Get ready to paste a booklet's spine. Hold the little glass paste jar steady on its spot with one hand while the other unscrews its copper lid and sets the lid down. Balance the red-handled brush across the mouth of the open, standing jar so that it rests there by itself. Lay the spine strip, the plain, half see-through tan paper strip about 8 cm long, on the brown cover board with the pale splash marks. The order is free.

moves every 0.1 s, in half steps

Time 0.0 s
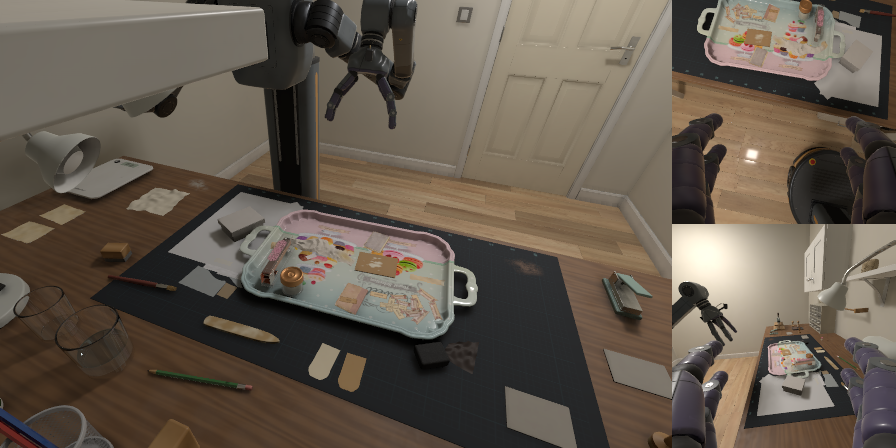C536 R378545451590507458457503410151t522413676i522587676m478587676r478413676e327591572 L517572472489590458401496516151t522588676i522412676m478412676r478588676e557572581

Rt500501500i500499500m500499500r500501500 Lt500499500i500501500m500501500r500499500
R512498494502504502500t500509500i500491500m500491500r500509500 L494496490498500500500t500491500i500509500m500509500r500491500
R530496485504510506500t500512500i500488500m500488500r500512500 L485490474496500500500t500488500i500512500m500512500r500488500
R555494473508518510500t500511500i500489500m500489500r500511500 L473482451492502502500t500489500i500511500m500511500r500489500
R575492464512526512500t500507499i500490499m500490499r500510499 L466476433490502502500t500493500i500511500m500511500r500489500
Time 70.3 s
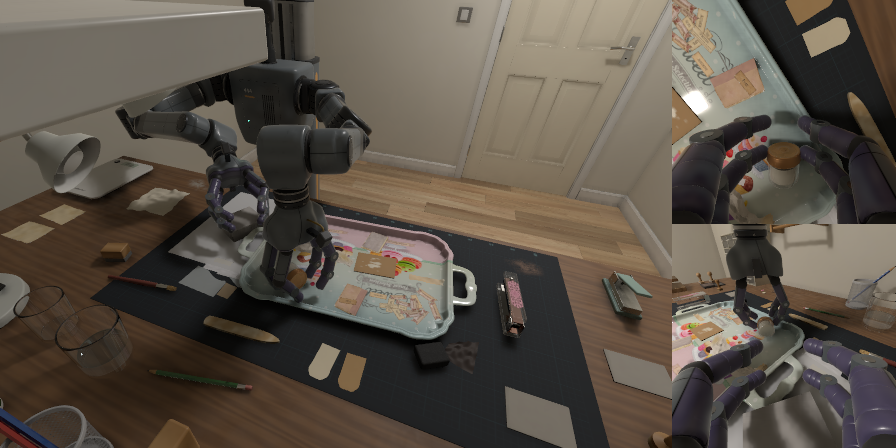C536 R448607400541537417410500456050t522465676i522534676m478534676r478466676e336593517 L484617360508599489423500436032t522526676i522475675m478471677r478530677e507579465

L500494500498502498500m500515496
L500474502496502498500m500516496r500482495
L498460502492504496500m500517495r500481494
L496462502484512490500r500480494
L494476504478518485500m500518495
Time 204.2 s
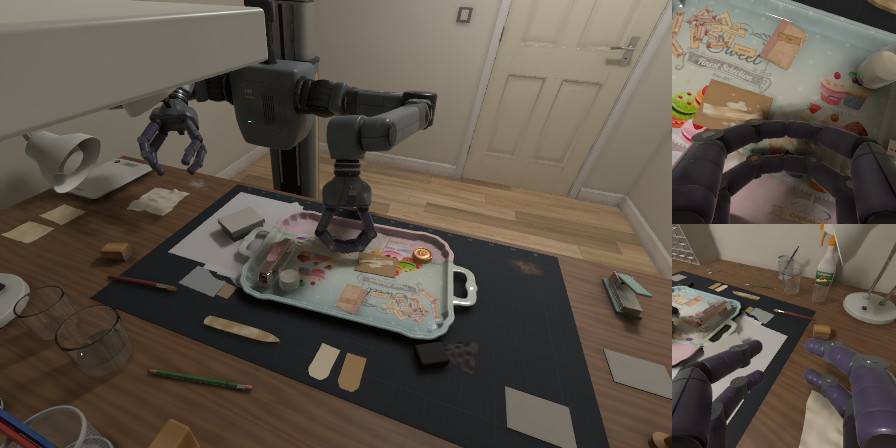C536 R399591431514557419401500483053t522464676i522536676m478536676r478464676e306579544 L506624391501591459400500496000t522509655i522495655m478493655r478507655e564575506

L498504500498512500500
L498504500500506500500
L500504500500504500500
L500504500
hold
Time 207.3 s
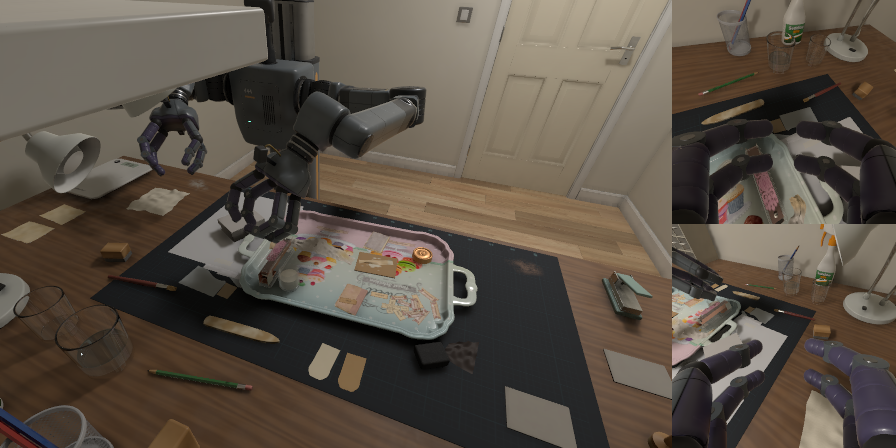C536 R399591431514557419401500483053t522464676i522536676m478536676r478464676e306579544 L456598374445571455430491571024t522522656i522478656m478478656r478522656e551568491

L427490472484532514500
L429490472484532512500
L427488474484532512500
L425490474486532512500
L419500474488532512500
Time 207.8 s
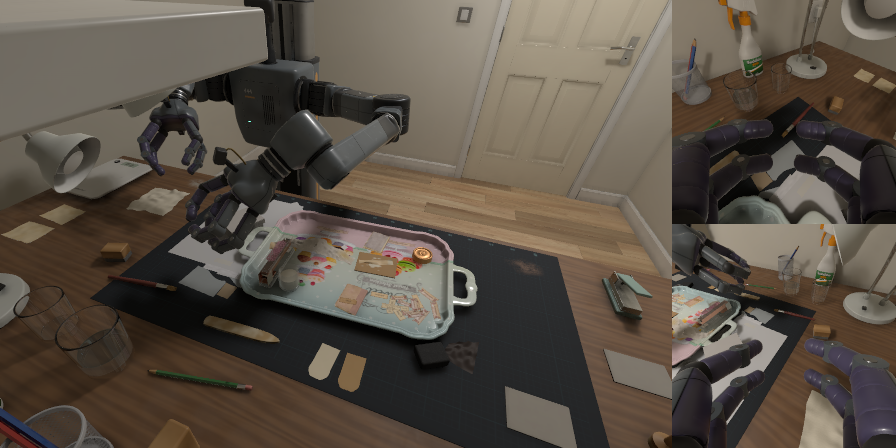C536 R399591431514557419401500483053t522464676i522536676m478536676r478464676e306579544 L435594367426559467457496590024t522522656i522478656m478478656r478522656e538572479

L413512476488530510500e427520454
L408532484492528508500e419522456
L408544492496526504500
L416550494498520502500
L426544496498516502500
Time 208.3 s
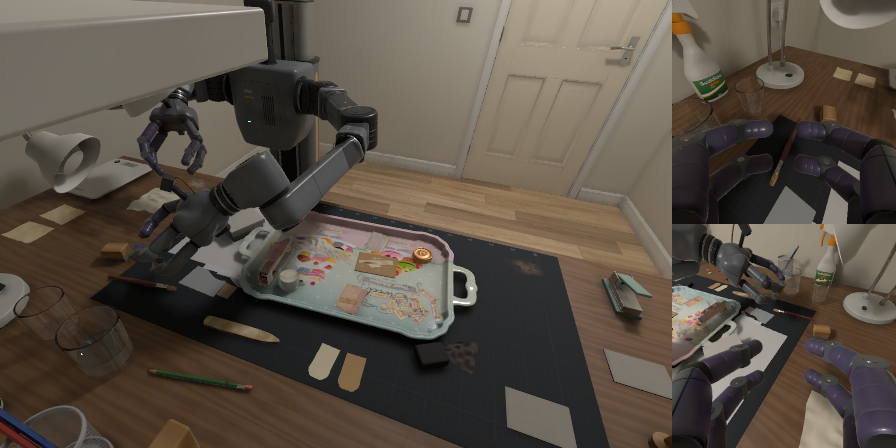C536 R399591431514557419401500483053t522464676i522536676m478536676r478464676e306579544 L409604364416553486483499599024t522522656i522478656m478478656r478522656e516578468

L444536499498512500500
L460524499498510500500
L472516497500506500500
L476516499500506500500
L476516499500506500500
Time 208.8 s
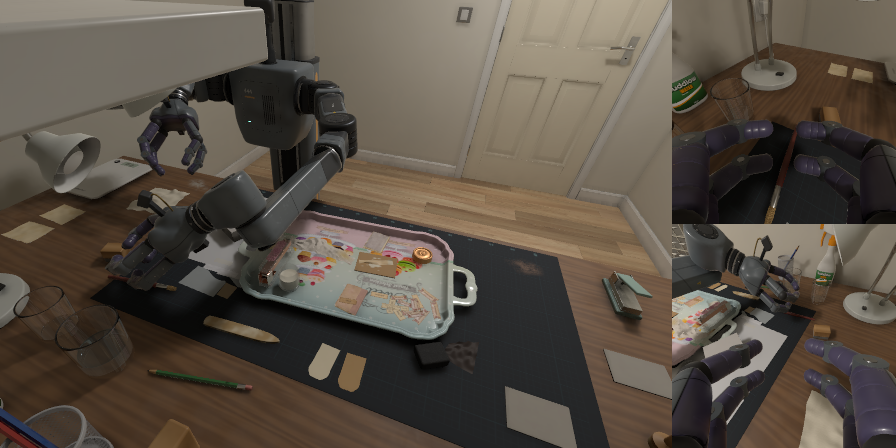C536 R399591431514557419401500483053t522464676i522536676m478536676r478464676e306579544 L399610364415553494492500600024t522522656i522478656m478478656r478522656e501582464

L478512499500504500500
L488506498
hold
hold
hold
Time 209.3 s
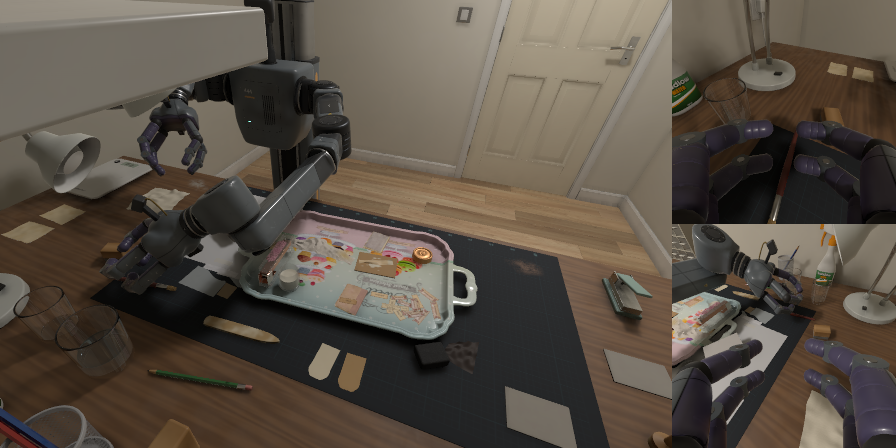C536 R399591431514557419401500483053t522464676i522536676m478536676r478464676e306579544 L397612363415553495493500600024t522522656i522478656m478478656r478522656e497584464

L500514502
L502526504498502500500
L504532502
L504528500
L502524500
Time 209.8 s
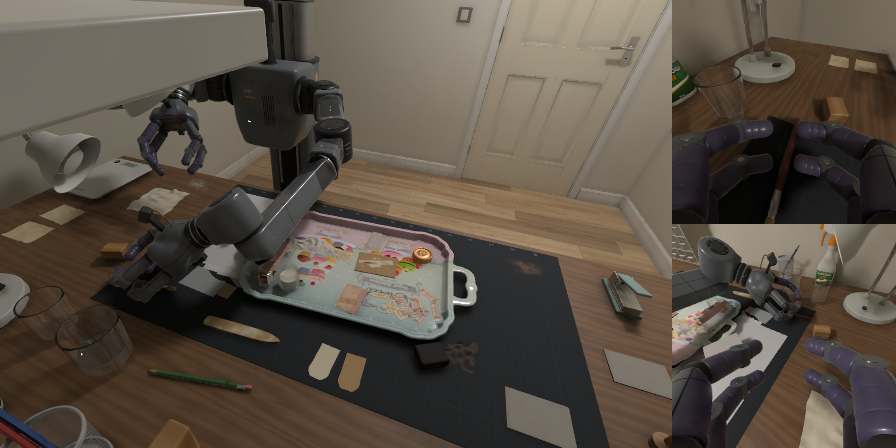C536 R399591431514557419401500483053t522464676i522536676m478536676r478464676e306579544 L397618364415553495494500600024t522522656i522478656m478478656r478522656e498586464

L500524502
L500516500
L500504500
hold
hold
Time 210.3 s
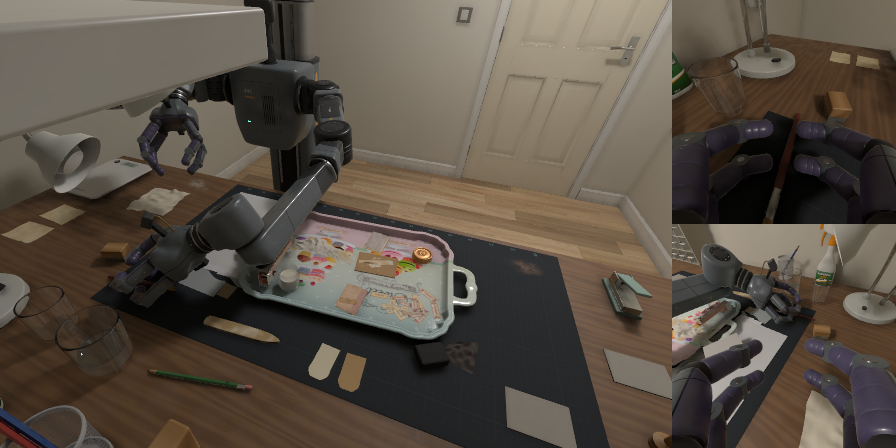C536 R399591431514557419401500483053t522464676i522536676m478536676r478464676e306579544 L397621364415553495494500600024t522522656i522478656m478478656r478522656e498588464

hold
hold
L500502500
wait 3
L500502500
hold
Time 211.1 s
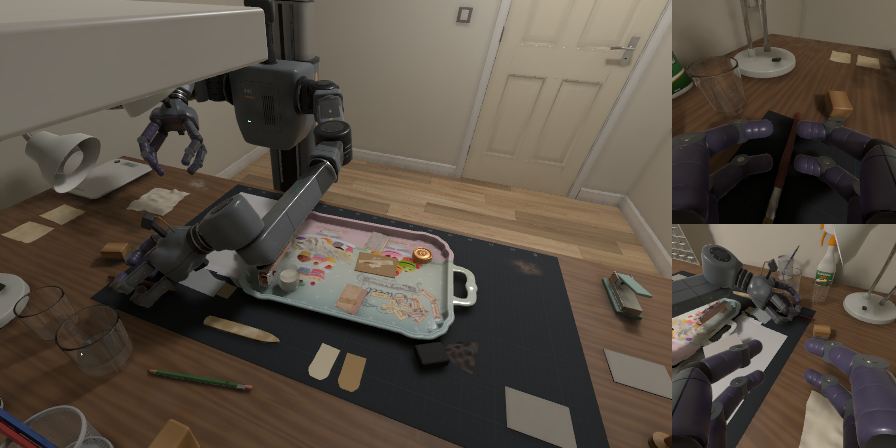C536 R399591431514557419401500483053t522464676i522536676m478536676r478464676e306579544 L397622364415553495494500600024t522522656i522478656m478478656r478522656e498588464

hold
hold
Lt500496500i500505500m500505500r500495500
hold
Lt500496500i500505500m500505500r500495500
Lt500497500i500505500m500505500r500495500
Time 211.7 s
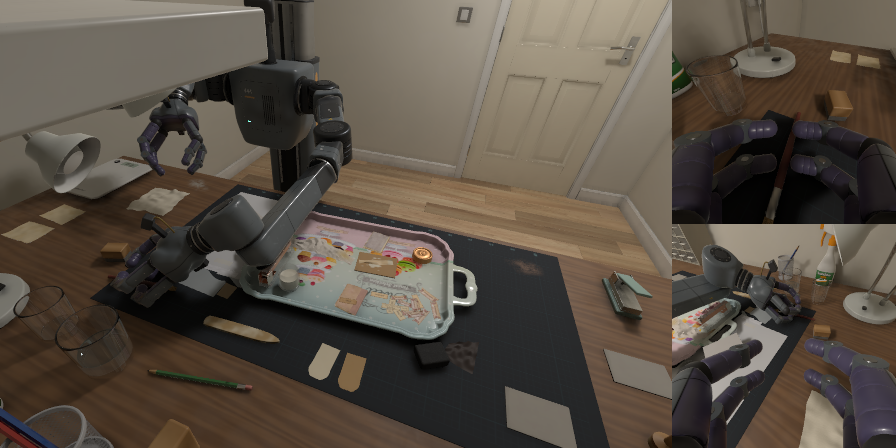C536 R399591431514557419401500483053t522464676i522536676m478536676r478464676e306579544 L397622364415553495494500600015t522518656i522483656m478483656r478517656e498588464

Lt500497500i500505500m500505500r500495500
Lt500497500i500505500m500505500r500495500
Lt500496500i500505500m500505500r500495500
Lt500496500i500505500m500499500r500500499
Lt500496500i500505499r500501499
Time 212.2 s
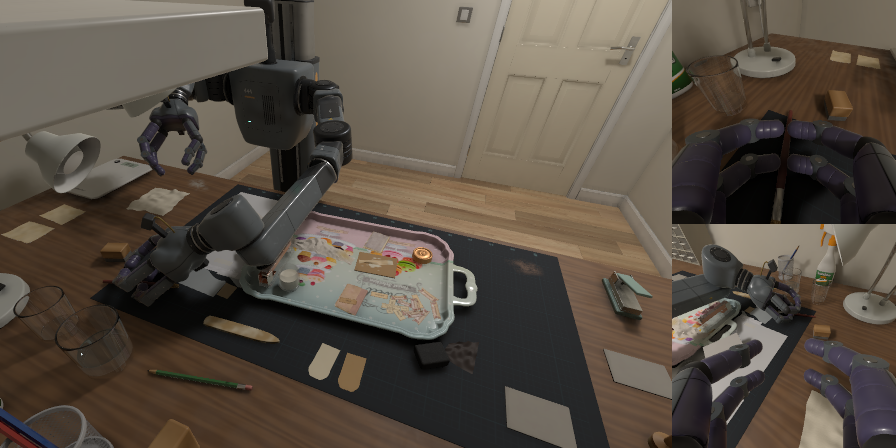C536 R399591431514557419401500483053t522464676i522536676m478536676r478464676e306579544 L397622364415553495494500600003t522512656i522490656m478487657r478513657e498588464

Lt500496500m500499499
Lt500496500i500503500
Lt500496500i500502500
L500502500t500500499i500502499m500502499r500498499
Lt500500498i500503498m500503499r500497499
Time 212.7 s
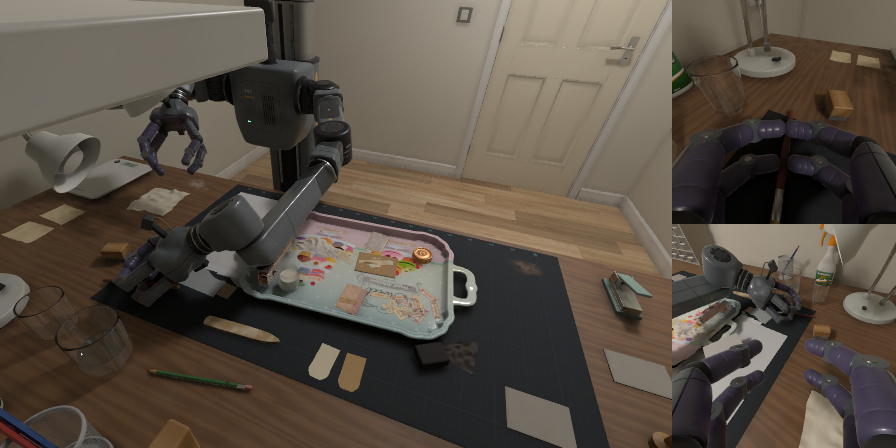C536 R399591431514557419401500483053t522464676i522536676m478536676r478464676e306579544 L397622364415553495494500600000t522509656i522493656m478486655r478514655e498588464

Lt500499498i500504498m500504499r500496499
hold
hold
hold
L500502500
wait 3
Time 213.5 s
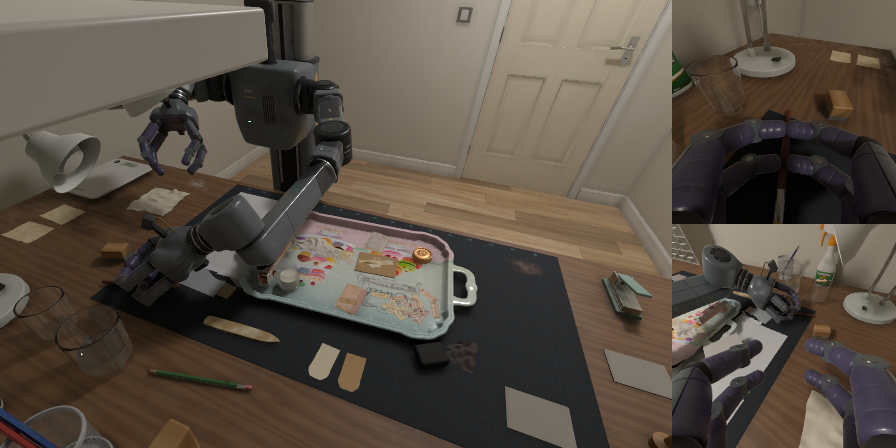C536 R399591431514557419401500483053t522464676i522536676m478536676r478464676e306579544 L397622364415553495494500600000t522510656i522494656m478488656r478513656e498588464

L500496500
L500490500
L500482500500500500500
L500476500
L500468500
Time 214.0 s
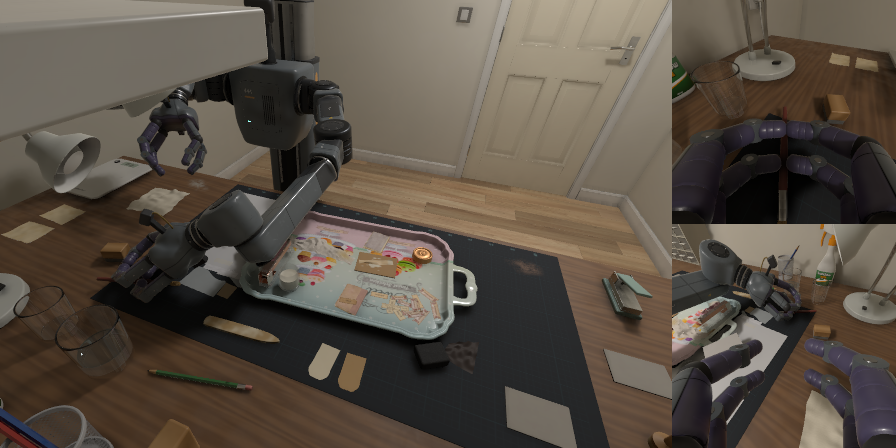C536 R399591431514557419401500483053t522464676i522536676m478536676r478464676e306579544 L397619364415553495494500600000t522510656i522494656m478488656r478513656e498587464

L500462500i500502498
L500456500t500499499
L500454502
L500470502i500502499
hold
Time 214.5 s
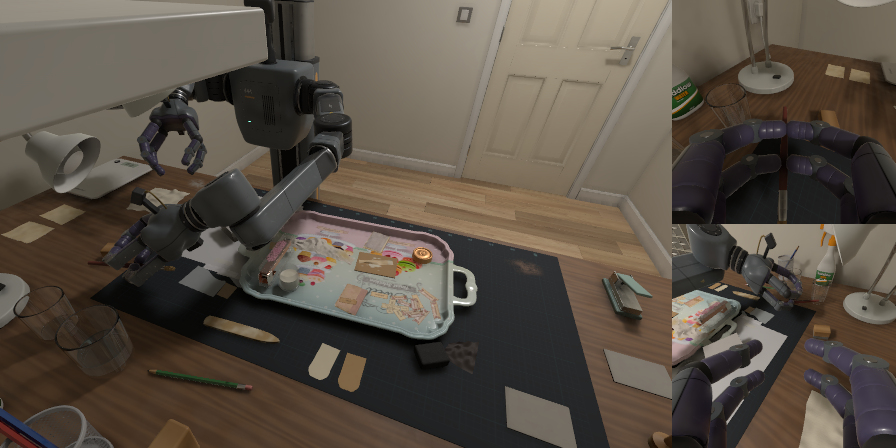C536 R399591431514557419401500483053t522464676i522536676m478536676r478464676e306579544 L397609364415553495494500600000t522510655i522494655m478488656r478513656e498582464

hold
hold
hold
L516484500
L536468499
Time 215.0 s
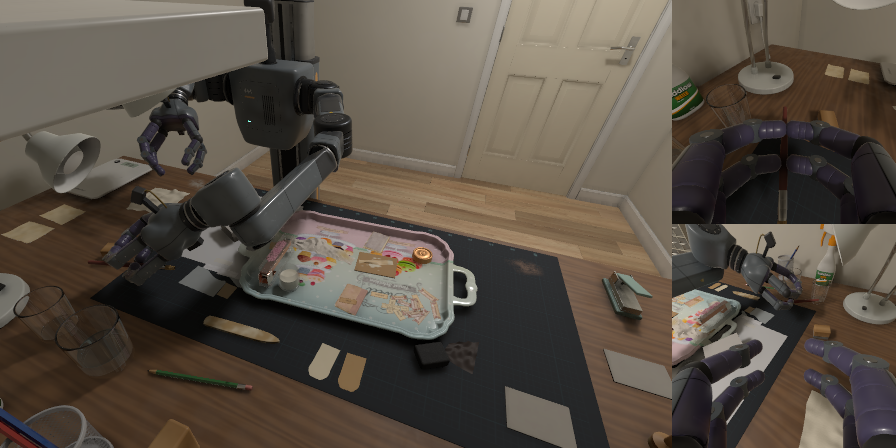C536 R399591431514557419401500483053t522464676i522536676m478536676r478464676e306579544 L399607364415553495494500600000t522510655i522494655m478488656r478513656e499582464

L562456498500496500500
L580458500500494500500
L596470501500486500500
L602486501502480500500e605486533
L606496501502476500500
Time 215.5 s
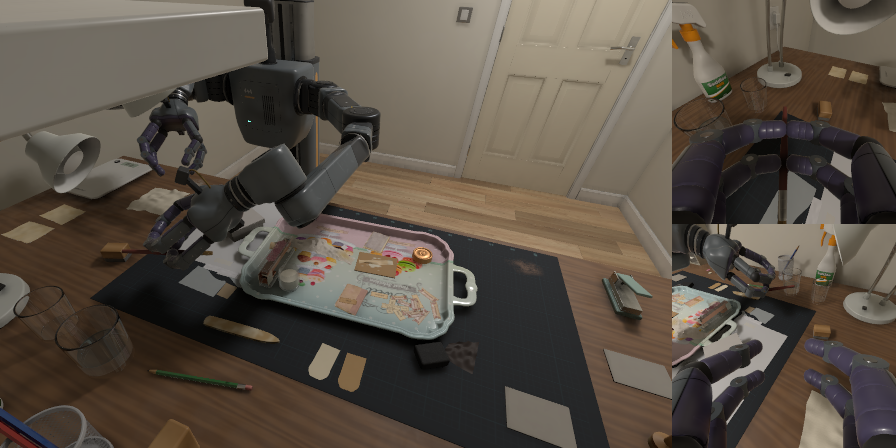C536 R399591431514557419401500483053t522464676i522536676m478536676r478464676e306579544 L421599363417553486483500599000t522510655i522494655m478488656r478512656e520578469

L604498501500476500500
L604500501500476500500
L604500501500476500500
L604500501500476500500
L602500501502476500500
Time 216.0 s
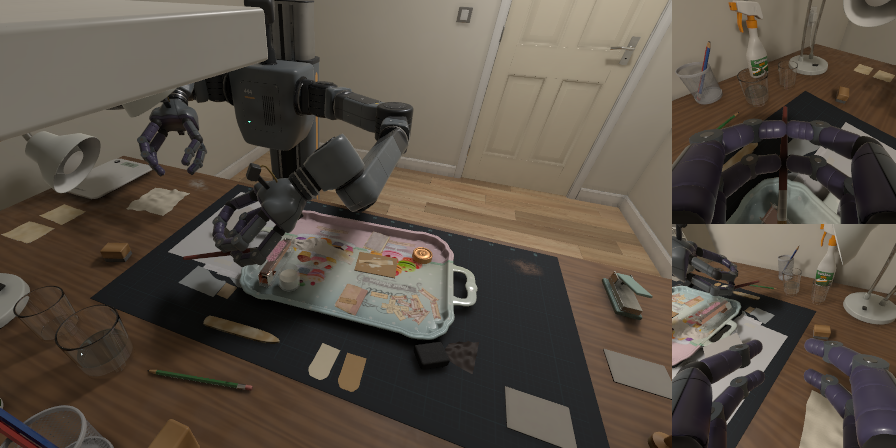C536 R399591431514557419401500483053t522464676i522536676m478536676r478464676e306579544 L450599363422553466460501592000t522510655i522494655m478488656r478512656e543578482

L596500501502476500500
L584500500500480500500e545494543
L564502500500484500500
L544506499500490500500
L526514499500494500500
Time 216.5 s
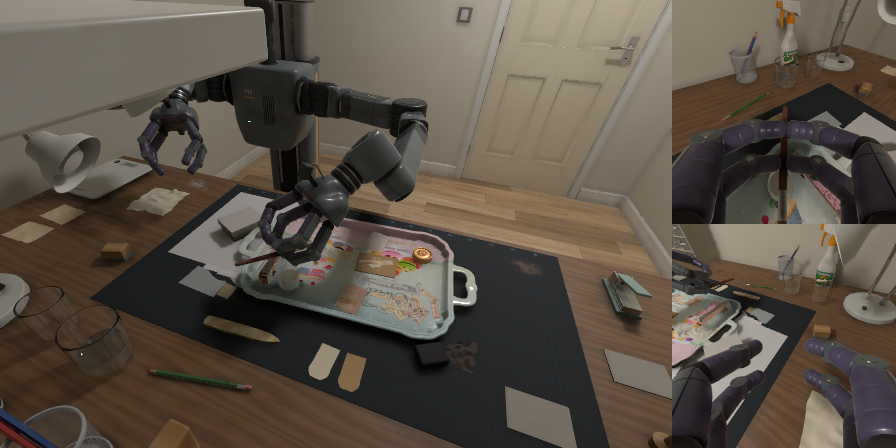C536 R399591431514557419401500483053t522464676i522536676m478536676r478464676e306579544 L470599362429553453445500583000t522510655i522494655m478488656r478512656e554578492

L514520500
L504524500
L502524500
L500516500
hold
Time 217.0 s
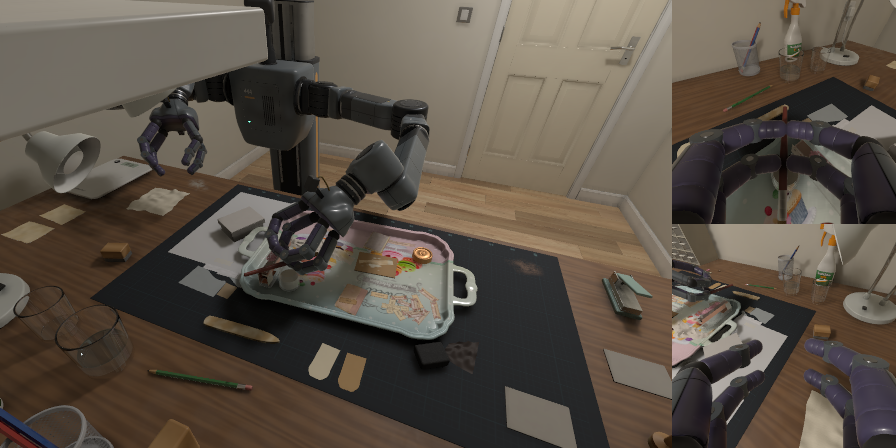C536 R399591431514557419401500483053t522464676i522536676m478536676r478464676e306579544 L472605362430553452444500583000t522510655i522494655m478488656r478512656e555580494

hold
L500504502500498498500
L500510502
L500512502
L500512502502500500500
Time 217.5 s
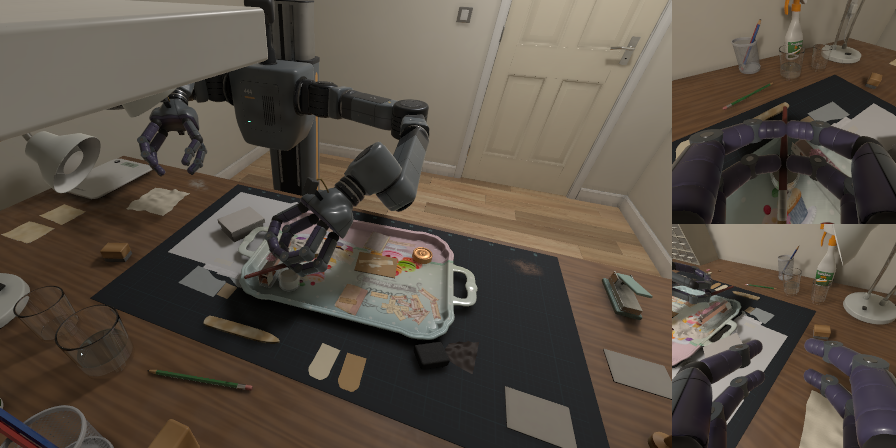C536 R399591431514557419401500483053t522464676i522536676m478536676r478464676e306579544 L472606363430553452443501582000t522510655i522494655m478488656r478512656e556580494

L500512502
L500512500
L500512500
L500510500
L500506500
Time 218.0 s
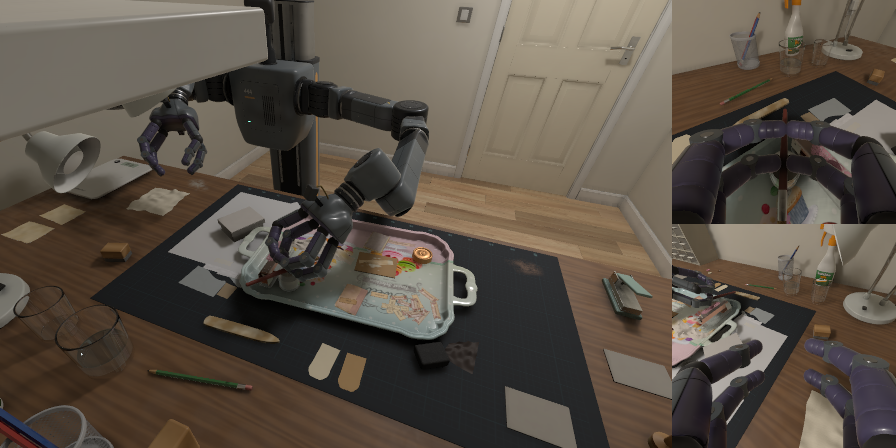C536 R399591431514557419401500483053t522464676i522536676m478536676r478464676e306579544 L472610363430554452443500582000t522510655i522494655m478488656r478512656e556581494

hold
hold
Lt500500499i500500499m500501499r500499499
Lt500504500i500495500m500498500r500502500
Lt500509501i500489500m500494500r500505500
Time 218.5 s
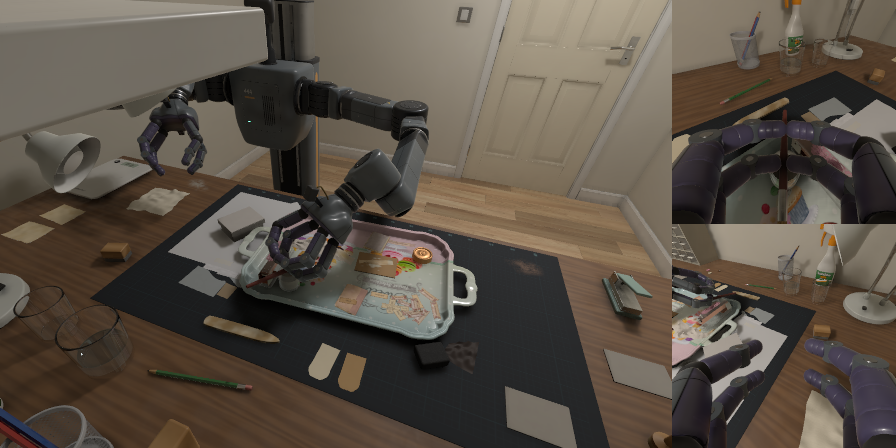C536 R399591431514557419401500483053t522464676i522536676m478536676r478464676e306579544 L472610363430554452443500582000t522510655i522493655m478488655r478513655e556581494

Lt500509501i500488501m500493501r500506501
Lr500505501
Lr500504501
Lt500499500i500499500r500503500
Lt500499500r500503500
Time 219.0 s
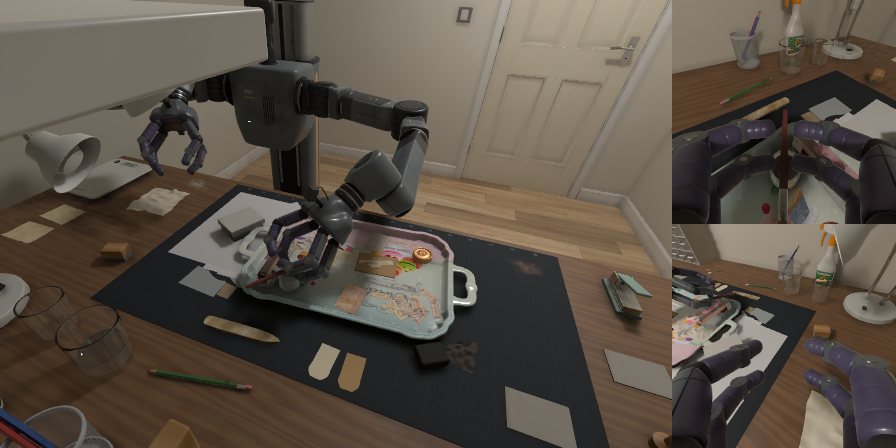C536 R399591431514557419401500483053t522464676i522536676m478536676r478464676e306579544 L472610363430554452443500582020t522520656i522481656m478481656r478519656e556581494

hold
hold
hold
hold
Lr500499500
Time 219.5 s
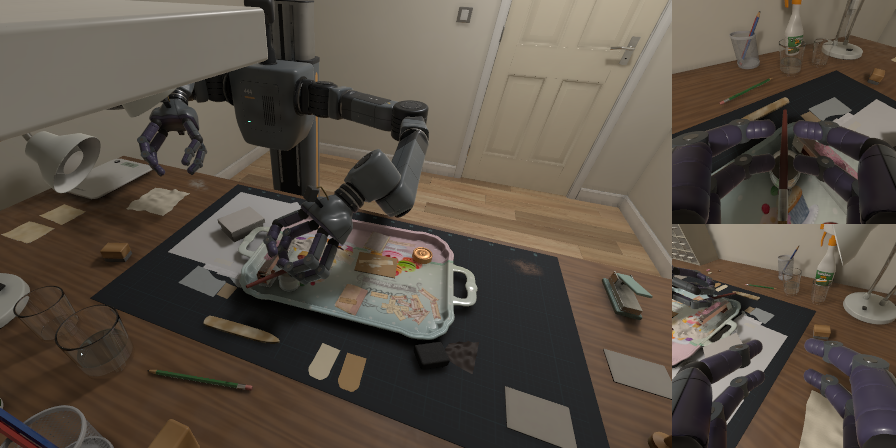C536 R399591431514557419401500483053t522464676i522536676m478536676r478464676e306579544 L472610363430554452443500582019t522519656i522481656m478481656r478521656e556581494

hold
hold
hold
L500476502
L502452502500498500500
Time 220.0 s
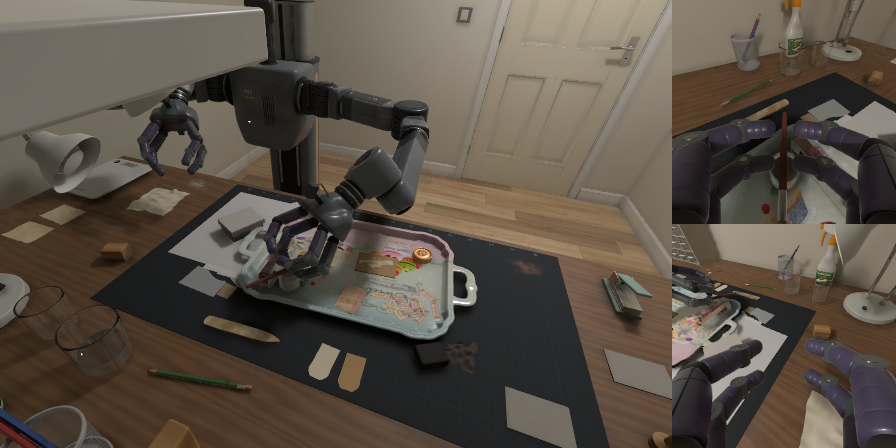C536 R399591431514557419401500483053t522464676i522536676m478536676r478464676e306579544 L472607363430553452443500582019t522519656i522481656m478481656r478520656e556580494

L516428512500494500500
L533420525500488498500
L557430540500482498500
L575448552502478498500
L583458556504474498500
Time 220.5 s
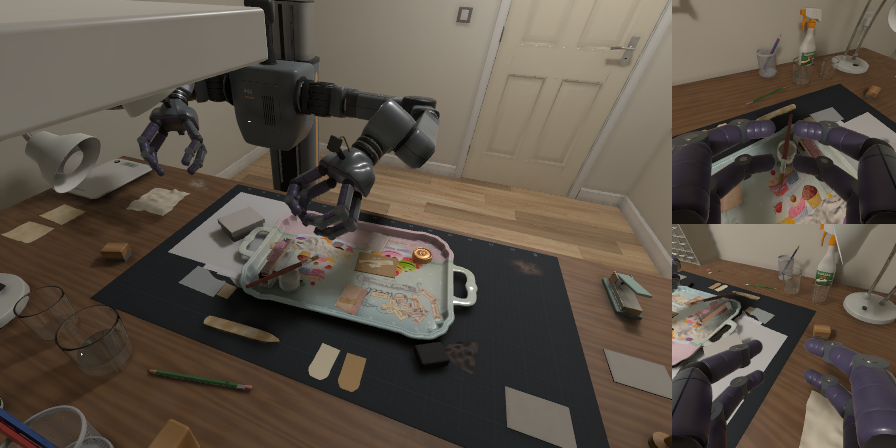C536 R399591431514557419401500483053t522464676i522536676m478536676r478464676e306579544 L487590372440555442431500572019t522519656i522481656m478481656r478520656e564578505

L581460556504474498500
L575462554504476498500
L567466548504478498500
L553474537502484498500
L539482527502488498500
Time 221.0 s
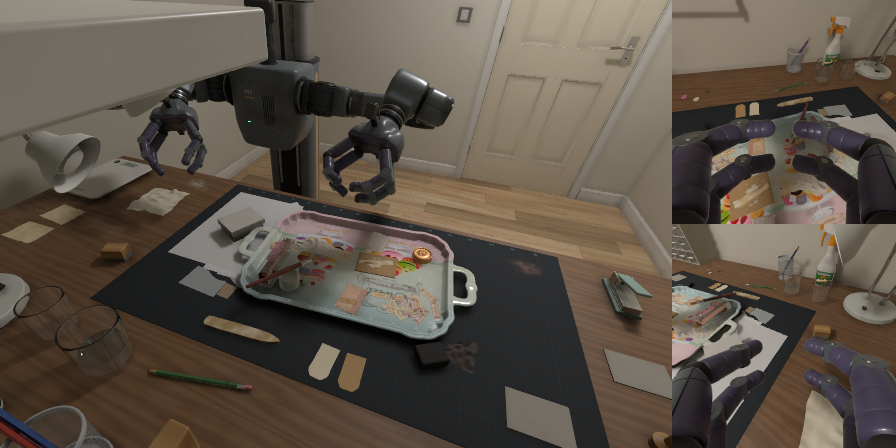C536 R399591431514557419401500483053t522464676i522536676m478536676r478464676e306579544 L505581384453556432417500556019t522519656i522481656m478481656r478520656e572582521

L530486519502490498500
L522488515502492498500
L520490515502494500500
L518490512500494500500
L512494508
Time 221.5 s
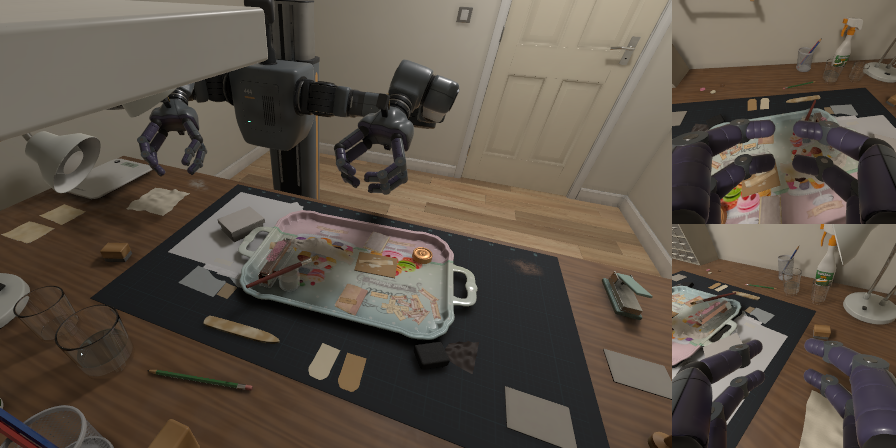C536 R399591431514557419401500483053t522464676i522536676m478536676r478464676e306579544 L511578388458557429414500550019t522519656i522481656m478481656r478520656e573583526

hold
hold
hold
hold
hold
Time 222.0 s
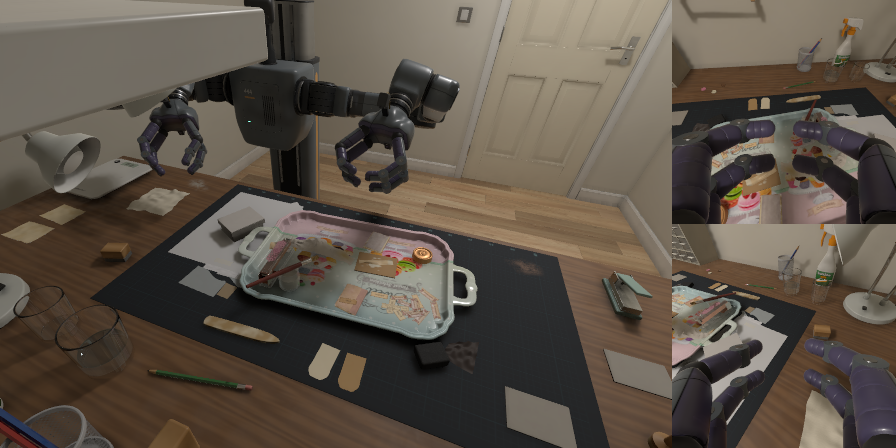C536 R399591431514557419401500483053t522464676i522536676m478536676r478464676e306579544 L511578388459557429414500550019t522519656i522481656m478481656r478520656e573583526

hold
hold
hold
hold
hold
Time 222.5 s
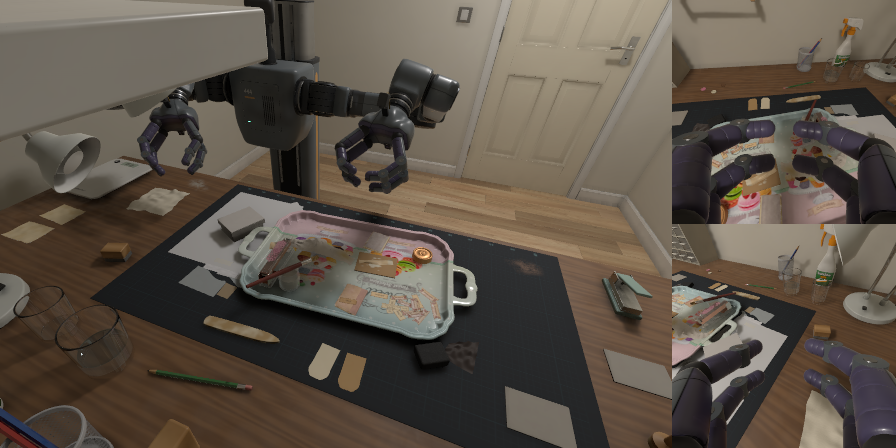C536 R399591431514557419401500483053t522464676i522536676m478536676r478464676e306579544 L511578388459557429414500550019t522519656i522481656m478481656r478520656e573583526

done
